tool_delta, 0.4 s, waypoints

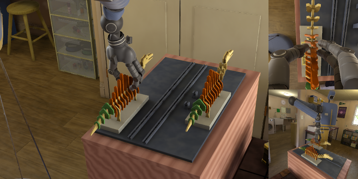R -62 807 1339, 16 98 13, 85 -7 -52, 23, tips 0 -23 176, 15 22 178, -15 22 178. Base. Camera 927, -3 53 85, 100 5 0

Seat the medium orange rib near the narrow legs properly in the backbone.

R497498511500500500499t500500500i500500500m500500500 B500500500
